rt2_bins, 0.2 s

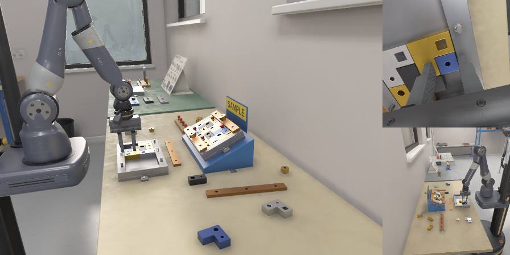R 322 48 44, 1 0 -100, -100 0 -1, 33. Base. Camera 320 -981 457, 22 92 -32, 97 -25 -3

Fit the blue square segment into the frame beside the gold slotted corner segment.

0 127 128 128 128 128 128 157 128 128 128
